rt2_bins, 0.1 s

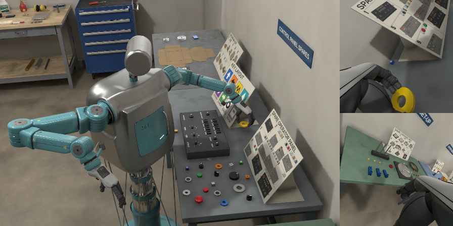R 308 -417 319, 0 0 -100, 100 0 0, 96, tips 15 -12 123, 21 106 124, 4 106 125. L 274 610 86, 0 1 -100, -99 -14 0, 50, tips 15 -13 124, 24 -77 125, 7 -78 126. Base. Camera 1179 -1004 1304, -58 62 -53, 76 65 -6

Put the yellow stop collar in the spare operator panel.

0 128 128 128 128 128 128 0 128 128 128 128 128 128 128 128 128 119 126 131 128 128 122 162 128 128 128 128 128 128 128 128 128 128 128 128
